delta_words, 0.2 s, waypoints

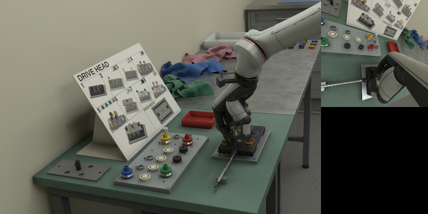R 172 556 1139, 15 97 -20, -49 25 84, 2, tips 26 48 154, 26 78 157, 9 64 88, -15 61 79, -31 59 72. Base. Camera 599, -3 35 94, 100 9 0

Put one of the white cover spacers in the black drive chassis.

R left 1 up 1 away 2 tipaway 0 close 2t500507498i501497498m500500500r500500500l500500501 B500500500
